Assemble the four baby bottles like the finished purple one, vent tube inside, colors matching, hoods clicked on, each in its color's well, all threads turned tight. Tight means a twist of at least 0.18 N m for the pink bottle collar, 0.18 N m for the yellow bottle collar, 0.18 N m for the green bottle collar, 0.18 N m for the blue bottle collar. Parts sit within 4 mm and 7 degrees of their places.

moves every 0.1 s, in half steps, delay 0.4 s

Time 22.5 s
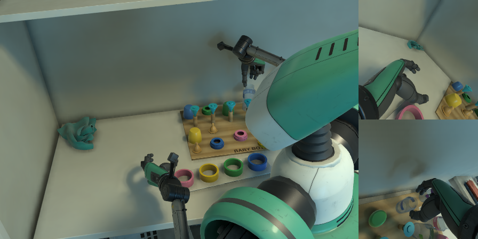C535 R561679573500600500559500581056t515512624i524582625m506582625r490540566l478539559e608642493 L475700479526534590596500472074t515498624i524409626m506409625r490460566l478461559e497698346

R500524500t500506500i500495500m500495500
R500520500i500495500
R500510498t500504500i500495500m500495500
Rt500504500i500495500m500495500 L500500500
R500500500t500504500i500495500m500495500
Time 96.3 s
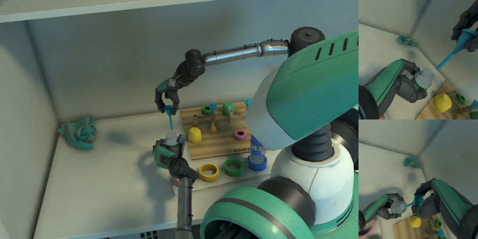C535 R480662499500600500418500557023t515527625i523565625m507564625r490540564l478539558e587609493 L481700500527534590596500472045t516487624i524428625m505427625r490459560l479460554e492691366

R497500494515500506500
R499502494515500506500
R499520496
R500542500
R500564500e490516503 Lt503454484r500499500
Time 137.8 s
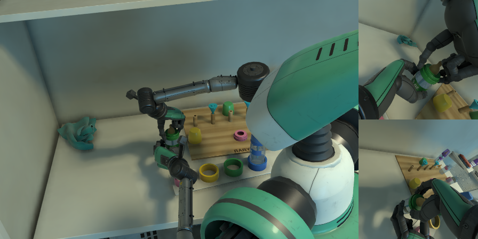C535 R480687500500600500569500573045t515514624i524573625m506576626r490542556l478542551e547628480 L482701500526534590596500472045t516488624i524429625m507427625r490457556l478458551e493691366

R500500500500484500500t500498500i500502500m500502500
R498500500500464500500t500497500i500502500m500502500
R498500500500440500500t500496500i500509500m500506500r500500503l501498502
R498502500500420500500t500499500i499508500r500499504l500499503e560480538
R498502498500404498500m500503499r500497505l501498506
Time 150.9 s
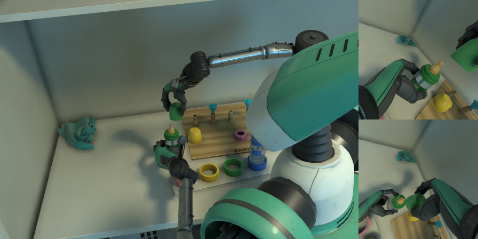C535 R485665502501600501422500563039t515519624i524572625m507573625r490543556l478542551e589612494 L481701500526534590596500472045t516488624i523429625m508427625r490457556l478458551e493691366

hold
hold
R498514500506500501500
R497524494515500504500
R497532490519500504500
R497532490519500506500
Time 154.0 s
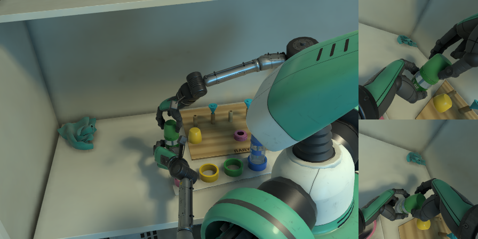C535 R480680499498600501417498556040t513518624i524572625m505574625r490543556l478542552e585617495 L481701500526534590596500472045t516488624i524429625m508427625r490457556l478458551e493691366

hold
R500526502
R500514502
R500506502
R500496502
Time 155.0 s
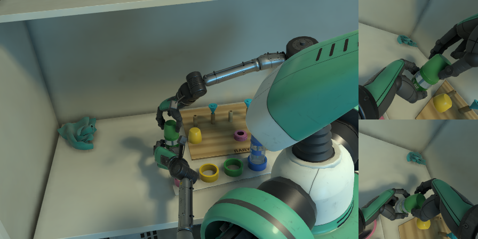C535 R480680499499600501417499556040t513518624i525572625m505574625r490543556l478542551e585616494 L481701500526534590596500472045t516488624i524429625m507427625r490457556l478458551e493691366

Rt503527493i498486497m500487496
Rt499500500i500499500m500499500
Rt500499500i500501500m500501500
R500500500t500499500i500502500m500501500
Rt500499500i500502500m500502500
Rt500498500i500502500m500502500
Rt501493499i499507499m500508499r500500503l500498502
Rt501494500i498508500m501508500r500499504l500499503
Rt501497500i498505500m501505500r500498507l501498505
R498504502t501500500m501500500l500499504
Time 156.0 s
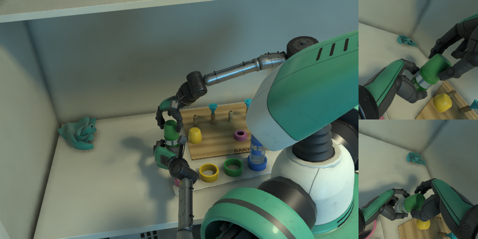C535 R481679499499600501417499556046t513515624i526575626m505577626r490543556l478542551e586616494 L481701500526534590596500472045t516487624i524428625m507427626r490457556l478458551e493691366

Rm500498500r500501503l500500503
R498502500t501501500m500498500r500500502l500500502
Rr500500502
Rr500499502
R500488502l500500501 Lt499461489i498518495m498520493
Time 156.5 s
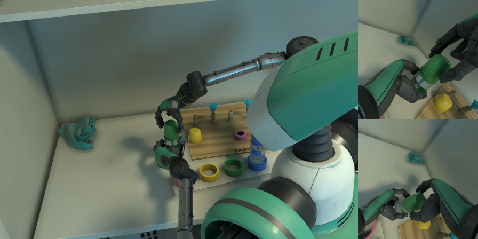C535 R481680499499600501417499556058t514510624i524583626m506584625r490541563l478540557e586616494 L481701500526534590596500472045t516487624i524428625m507427626r490457556l478458551e493691366

R500466502 Lt498466492i498515496m498517494
R504454503 Lt497470494i498513497m499515496
R515458504l501499501 Lt497473495i498511497m499514496
R537468507e540486499 Lt496475496i499510498m499512497
R568478511 Lt496476496
R593488516498502500500 Lt496477497i499509498m499511497
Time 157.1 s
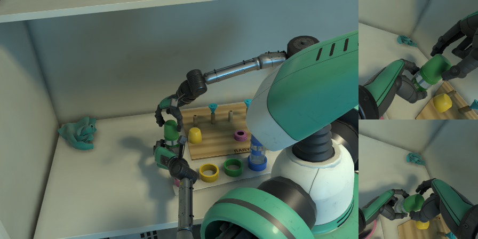C535 R481677499499600501417499556057t515511624i524582626m506583625r490541565l478540559e586615494 L481701500526534590596500472045t516488624i525428625m507427625r490457556l478458551e493691366

R605496518 Lt496478497i499508498
R610500520 L500500500
R611504518500500498500 L500482498t496479497m499510498
R611506518499502496500 L513462494500502500500
R611506518 L538450485504502499500t500480497e496500488
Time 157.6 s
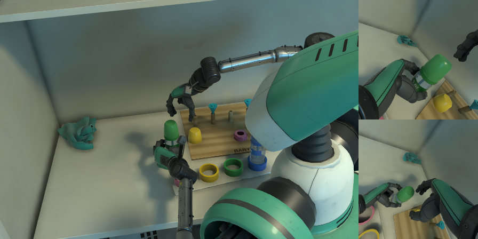C535 R494669501498600501418498557057t515511624i524582626m506583625r490540566l479539560e601614494 L481701500526534590596500472046t516489624i525428625m506427625r490457556l478458551e493691366

R611508518 L565452473506504499500t503480498i499507499m500512497
R613510517 L586458464506506499500t504480498
R613512515498502498500e585560426 L596468461506508497500t504480498
R611512516 L600474463506508497500
R609512518 L600480461506508499500e537522473
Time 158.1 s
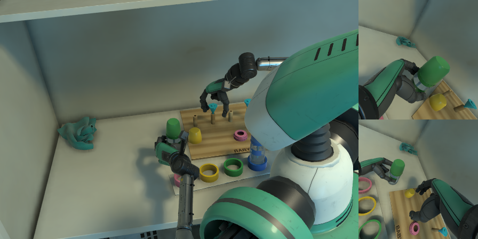C535 R523669506499600501418499558057t515511624i524582626m506583625r490540566l479539560e630625486 L485695499527533590596500471046t511488624i525429625m506426626r490457556l478458551e492691365

R609514518 L602482460508508499500e539520473
R609516516500502498500 L600488461508508497500e543518472
R609516516 L598492463506508497500e545514474
R607518518 L583500469506506497500t503480497i498508498e539512477
R603520517 L558508478e528508480
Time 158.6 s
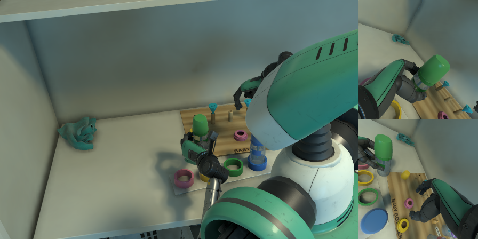C535 R553672510499600500419499558057t515511624i524582626m506583625r490540566l479539560e651640466 L510686488533528590594500466046t513489624i525429625m506426626r490457556l478458551e500697357

R587520515 L533510488502502500500e516506486
R562520510500502498500 L513506494
R535514505
R512506502
hold
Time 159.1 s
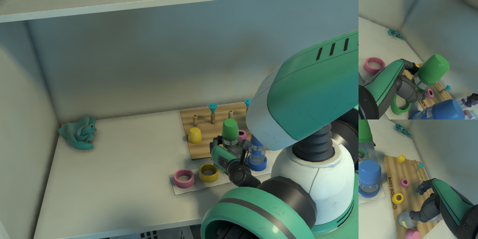C535 R582677515499600500419499559057t515511624i524582626m506583625r490540566l479539560e660650444 L533684479538523590592500461046t515489624i524429625m506427626r490457556l478458551e511701351

hold
hold
hold
hold
hold
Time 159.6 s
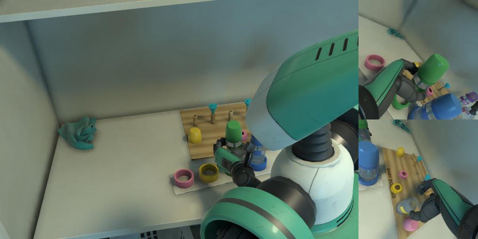C535 R591680516500600500420500560057t515511624i524582626m506583625r490540566l479539560e661652439 L535685479539522589592500460046t515489624i524428625m506427626r490457556l478458551e512701350

R500498498
R500496498
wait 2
R500500500
R500502500
R502510502 L495506495496500501500
R502518502 L491514491494500503500
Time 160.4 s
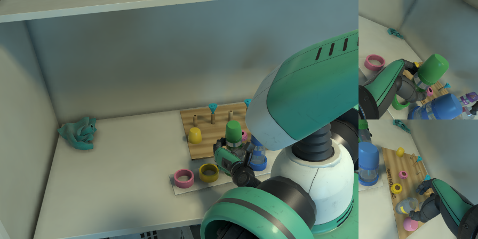C535 R591679516500600500420500560057t515511624i524582626m506583625r490540566l479539560e661651439 L535685479539523589592500460046t515489624i524428625m506427626r490457556l478458551e512701350

R502524502 L493520493494500503500
R500526500t500503500i500498500m500497500 L498524498
R500524500t500505500i500495500m500495500 L500522500
R500520500t500505500m500495500e496510499 L500516500
Rt500505500i500495500m500495500e496508501 L497508496
R500502500t500504500i500495500m500495500 L495506491
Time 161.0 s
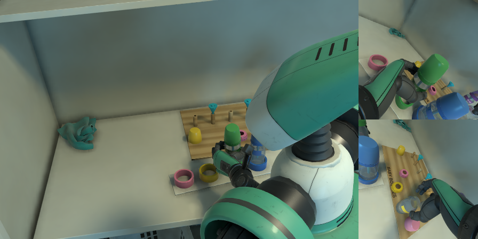C535 R591683517500600500420500560056t515511624i524582626m506582625r490540566l479539560e661651438 L533689477539526589592500460046t515489624i524428625m506427626r490457556l478458551e511701349

Rt500504500i500495500m500495500 L495502491
Rt500503500i500494500m500495500 L495502493498500500500
Rt500504500i500494500m500495500 L494502497
Rt500504500i500494500m500495500 L494502501498500500500
Rt500504500i500494500m500494500 L502502500496500503500
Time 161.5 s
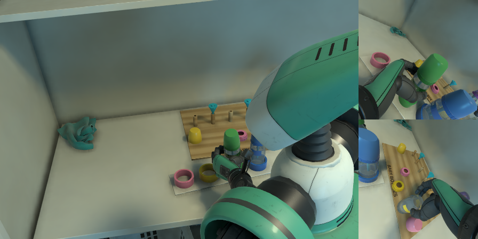C535 R591687517500600500420500560042t515518624i524575626m506574626r490540566l479539560e661653437 L533692476539526588592500460046t515489624i524429625m506427626r490457556l478458551e511701347

Rt500499500i500496500m500500499 L510502499494500503500
Rt500507499i500497499m500497499l500500499 L509502505490500503500
Rt501514497i499495498m500495497r500500497l500500498 L502502512487500506500e489494526
Rt501517497i499494498m500493498l501500497 L504504516481502509500
Rt501512497i499495498m500494498r500500497 L508508517479502509500
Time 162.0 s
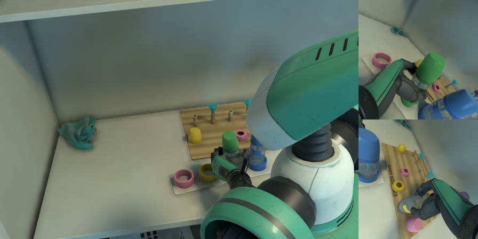C535 R591687517500600500420500560033t515520625i524567626m506568626r490540566l479539560e661653437 L532693476538529588592500460046t517489624i524429625m506427626r490457556l478458551e510701346

Rt501512498r500500497l501501497 L508506511487500506500
Rt501511498r500500497
Rr500500497l500500498 Lt499480498m500511496
Rr500500497l500500498
hold
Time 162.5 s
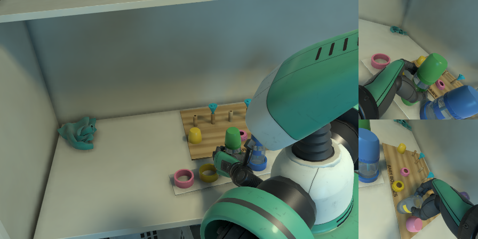C535 R591687517500600500420500560031t515522624i524567625m506569625r490540562l479539557e661652437 L534695479537543583591500460046t516489624i524429625m506427626r490457556l478458551e510700353

Rr500501498l500501498
hold
hold
R498480498r499501499l500501499 L500508500
R492458497 L498514500t501485498i500505499m500508497
R467448494 L498516500t500495500i500502500m500503499
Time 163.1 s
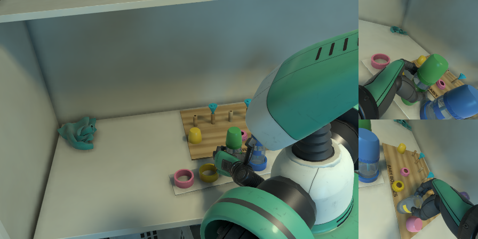C535 R591687517500600500420500560031t515522624i524567625m506569625r490541558l479540553e661652437 L534695479536544582592500460046t515489625i524429625m506427626r490457556l478458551e510700354

R440448490498498500500i499495499r500501499l500501499e488488550 L500514500t500501500i500499500m500499500
R418458487 L500510500t500501500m500499500
R403470487 Lt500501500i500498500m500498500
R397482485 Lt500502500i500498500m500498500
R395486484502498500500e466466579 L497500494t500505500i500492500m500493500r500501501l500501501
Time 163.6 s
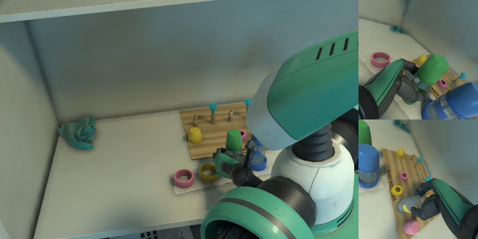C535 R588680516500600500420500560031t515522624i524567625m506569625r490542557l478541552e661651440 L534698479536544582592500460047t515490624i524429625m507427626r490457556l478458551e510700353

R395490484t501513498i499494499r500501500e462466578 L489498477t500508500i500487500m500487500r500503503l501502503
R395494484t501514497i499493499m500493498e452460579 L480496456t500504500m500489500r500502506l501502505
R395498482t501516496i499492498m499492497e444454578 L471494437t500499500m500494499
R395500482500498502500t501517496 L468494430t500496500r500500503
R397504483t501516496m500491497 L474494439r500500502l500500502e470496441
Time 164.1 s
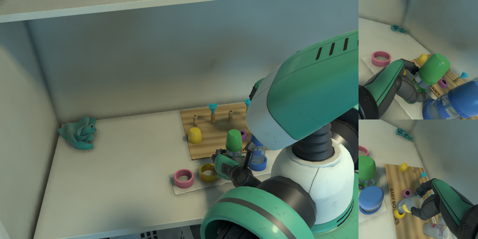C535 R560672512501600500419501558031t515522624i524567625m506569625r490542556l478542551e655643459 L534699479536544582592500460058t515494625i524422625m507421626r490458557l478459552e510700353

R397504483 L482496454r500500502
R397506485 L491498477r500500502l500500502
R397508485 L497500492r500500502
R397508485500498502500 Lr500500502l500500502
R397510485e399464532 Lr500500502
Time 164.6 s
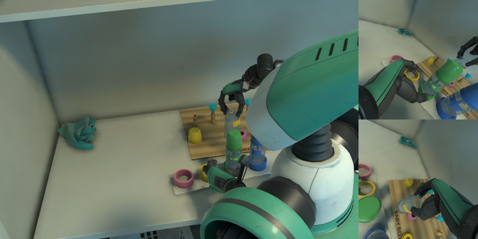C535 R532673507501600500418501558030t515522624i524567625m506569625r490543556l478542551e639631480 L527698463536544582592500460067t515494625i524413625m507412625r490460563l478461557e504700338

R397512483e396466524 Ll501500501
R397514485e393474516
R403518487
R412518488500498502500
R434516491
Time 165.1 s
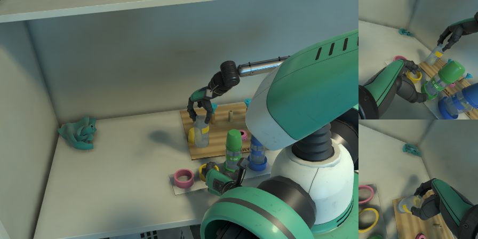C535 R505676503501600499418501557030t515522624i524567625m507569625r490543556l478542551e613619493 L526698461536544582592499460066t515494625i524413625m507412625r490460566l478461559e503700335

R457514496
R480508499
Rt500511498i499495499m500494498
hold
hold
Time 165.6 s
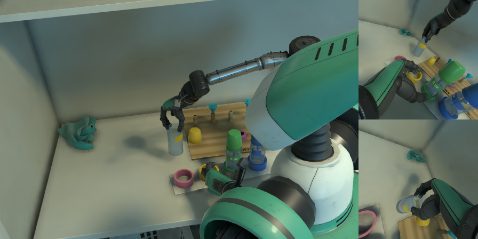C535 R482681499501600499417501556030t515522624i524567625m507569625r490543556l478542551e588616495 L526698461536544582592499460066t515494625i524413625m507412625r490460566l479461560e503700335

Rt501511498
hold
hold
R500506500506500499500
R500514500510500499500
R500524498
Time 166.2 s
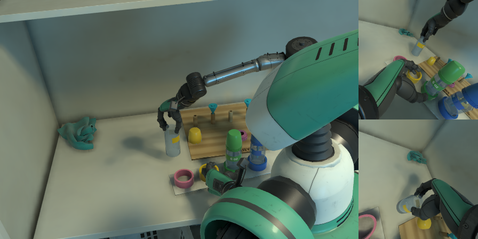C535 R481681499500600500417500556031t515522624i524567625m507569625r490543556l478542551e585617494 L526698461536544582592499460066t515494625i524413625m507412625r490460566l479461560e503700335

R500530498t500509499i499496499m500496499e490504499
R500530500t500503500i500499500m500498500
R500520500t500499500i500501500m500501500
R502512500i500501500m500501500
Rt500498500i500502500m500502500
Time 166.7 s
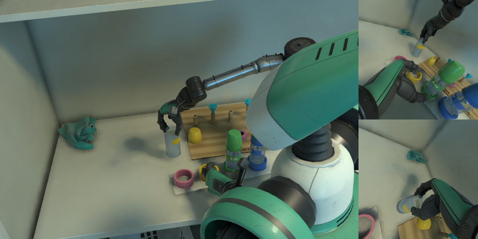C535 R481684499500600504417498556031t515522624i524567626m507569625r490543556l478542551e584617494 L526698461536544582592499460066t515494625i524413625m507412625r490460566l479461560e503700335

Rt500498500i500503500m500503500
Rt500495500i500507500m500507500r500499501l500499501
Rt500495500i500509500m500507500r500500503
Rt500497500r500498506l501498505
Ri500503500r500499503l501499503
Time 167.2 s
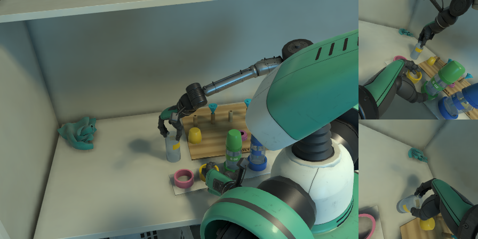C535 R481689499500600504417498556035t515520624i524569626m507571626r490543556l478542551e583618495 L526698461536544582592499460066t515494625i524413625m507412625r490460566l479461560e503700335

R500490500t500498500i500502500m500502500r500497504l501499506 L492496503t500504500i500495500m500496500
R500476500r500498504l500499504 L477488509502498500500
R507468509l500499504 L454484518502496500500
R522472527 L427488528504494499500e466490517
R539482547500502500500r500501501 L408494534506494499500e458486516
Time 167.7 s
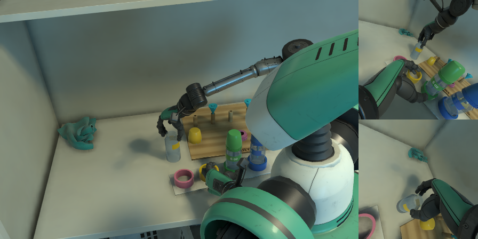C535 R481689499500600504417498556048t515515624i524578626m507578626r490541561l479540555e583618495 L526698461536544582592499460066t515494625i524413625m507412625r490460566l479461560e503700335

R553488566498502498500r500501501 L400498537506494497500e460486517
R561490577498502498500 L398502538506492497500e464486519
R565494582498502500500 L396506538506492499500e466486521
R567496582498502500500 L398508538506492499500e471486522
R567498582498502500500 L404512535506492497500e477486525
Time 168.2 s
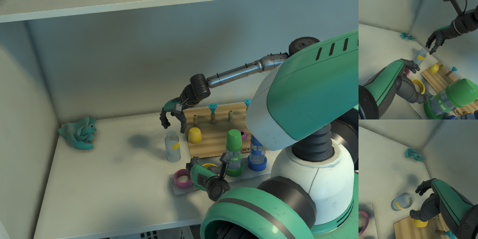C535 R485683505500600504418498557051t515514624i524580626m507580626r490540565l478539559e589617495 L511695467534541585593500463074t515498625i524409625m507409625r490460566l479461560e496698338

R567500582498502500500 L419516531506492497500e485490522
R567504582498502500500 L442520522
R565506580 L467518512502496500500
R561508577500502500500 L486506504
R553512566
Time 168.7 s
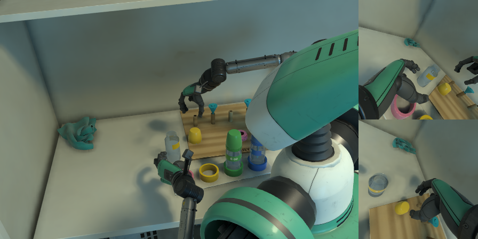C535 R502682526500600502419499558051t515513624i524580626m507580626r490540566l478539559e605620494 L484697478529536589595500469074t515498625i524409625m507409625r490460566l479461560e487694344

R538514545498502500500
R522512525 L500500500
R508506511
hold
hold
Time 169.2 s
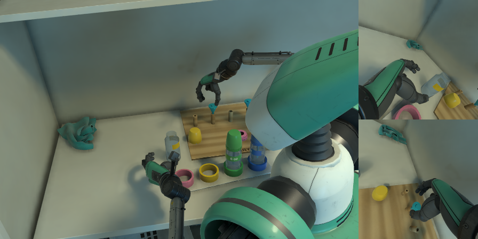C535 R519684547500600500419500559051t515513624i524580626m507580626r490540566l478539559e613623493 L475700481527534590596500472074t515498625i524409625m507409625r490460566l479461560e487693346

hold
hold
R498508498
R496518499e490496503
R498524500
R498522500502500500500t500503500i500497500m500497500
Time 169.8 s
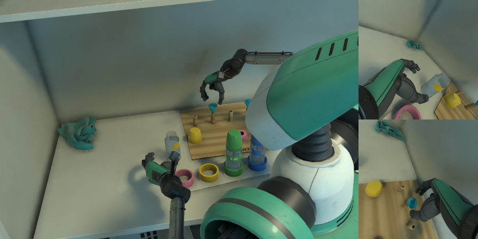C535 R521685550500600500420500560051t515513624i524580626m507580626r490540566l478539559e613624493 L475700481526534590596500472074t515498625i524409625m507409625r490460566l479461560e487693347

R500522500t500509500i500491500m500491500
R500516500t500512500i500488500m500488500
R502508500t500503499i500498499m500498499
Rt500508499i499496499m500496499r500500498l501500499
Rt501511498i499495499m499495498r500500497l501500497
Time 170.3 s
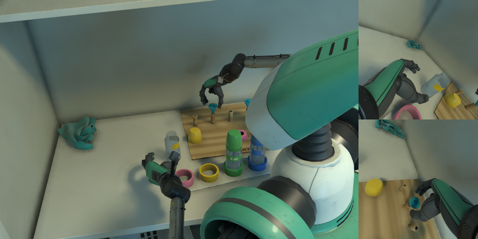C535 R521691550500600500420500560048t515515625i524578626m507578626r490540566l478539559e612624493 L475700481526534590596500472074t515498625i524409625m507409625r490460566l479461560e487693347

hold
Rt501510498i500495499m500493498r500500497l501500497
Rt500507499i500497500m500495499r500500497
Rl501501498
Rr500500497l500500498
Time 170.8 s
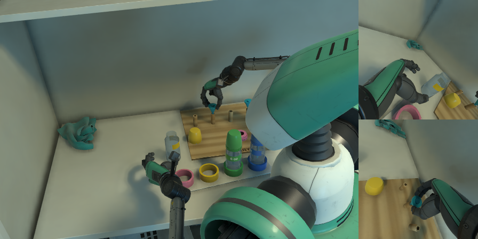C535 R521692550500600500420500560030t515524624i523569625m506571625r490540563l479539557e612625493 L476700481526534590596500472074t515498625i524409625m507409625r490460566l479461560e487693347

Rl500500498
hold
R500496500r499501498l500501498 L501500504
R500476500 L507500521
R500450500 L513498541
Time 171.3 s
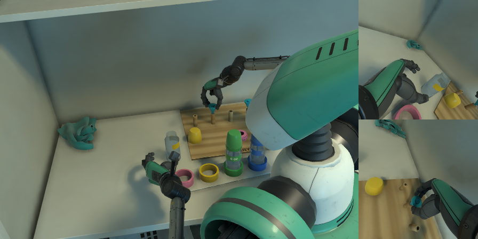C535 R521692550500600500420500560030t515524624i524569626m506570625r491540559l479539554e612625493 L475700481526534590596500472074t515498625i524409625m507409625r490460566l479461560e487693347

R500424500r500502499l500501499 L517498550
R497408496 L517498552
R488406483 L515498549e508492547
R475416467e494472499 L514500543t500498500i500504500m500503500e506490542
R457432447 L511500537t500496500i500506500m500505500e509492537
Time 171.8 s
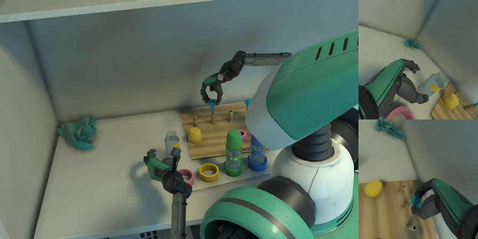C535 R521685550500600500420500560030t515524624i524569626m506570625r490541557l479540552e612624493 L477700487526534590596500472074t515498625i524409625m507409625r490460566l479461560e488693351

R442446431 L510498531m500505500e512494533
R437462422500498500500 L507498519t500496500i500506500m500505500e509496519
R434472416t499508498i499496499 Lt500496500i500506500m500505500e503498508
R432480414500498500500t499509498m500495499r500501499l500501500 Lt500496500i500506500m500505500
R430486414t499508498 Lt500496500i500505500m500505500
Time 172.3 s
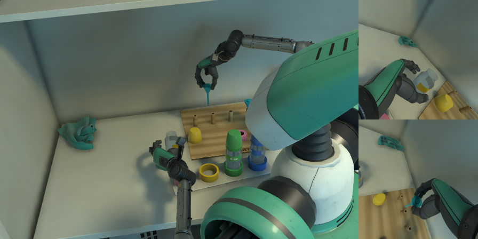C535 R514664542500600501420500560030t515524624i524569626m506570625r490542557l478541551e612618493 L481700499526534590596500472068t515495625i524413625m507412625r490460566l479461560e491691363

R432494414498496500500t500509498m500494498 Lt500496500i500505500m500505500
R432500414t501508498i500497499m500495498e447478499 Lt500496500i500505500m500505500
R435504418t501507499e443474495 Lt500496500i500505500m500505500
R440508425500498500500 Lt500501500i500505500m500505500
R454514442m500496499 Lt500491499m500503499r500500499
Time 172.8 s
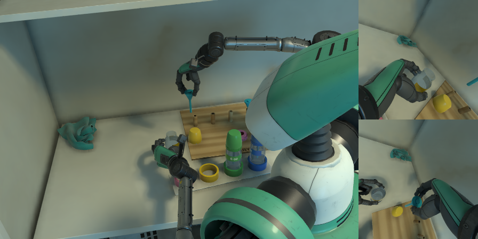C535 R496658519500600501419500558030t514524624i523568625m506570626r490543556l478542551e602612493 L481700500526534590596500472055t515490625i524421625m507420625r490460566l479461560e493691366

R471516462 Lt501473495i498510498m499510497r500500497l500500498
R488510483 L500500500t503456487i498517495m499517494
Lt504455485i498521494m499520493r500500497l501500497
Lt504455484i498524493m499523492r500500497
Lr500500497l501499497
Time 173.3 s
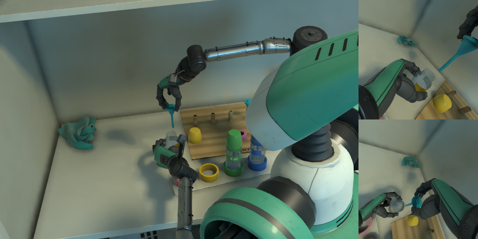C535 R481660500501600500418501557030t515524624i524568625m506570625r490543556l478542551e588608493 L481700500526534590596500472048t515488624i524426626m507424625r490460566l479461560e493691366

Lr500500497
Lr500500497l500500498
Ll500500498
Lr500499497l500500498
R500502498
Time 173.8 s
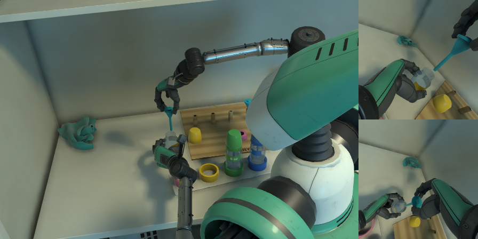C535 R481661499501600500418500557030t515524624i524568625m506570625r490543556l478542551e586608493 L481700500526534590596500472045t515485624i524426625m506424625r490460561l479461556e493691366

R496506497502500502500 Ll500499498
R493514495
R494530497 Lr499499499
R498546498
R500562500e497518504
R500572500e490518503 Lr500498499l500499500
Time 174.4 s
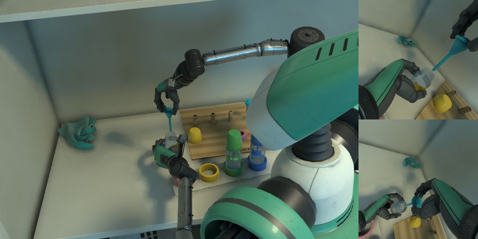C535 R480662499500600501418499557030t515524624i524568625m506570625r490543556l478542551e586608493 L481700500526534590596500472045t516485624i524426625m506424625r490459557l479459552e493691366

R500570500
R500562500t500506499i499498500m500497500
R500542500t500502500i500499500m500499500
R500526500t500499500i500501500m500501500
R500512500t500499500
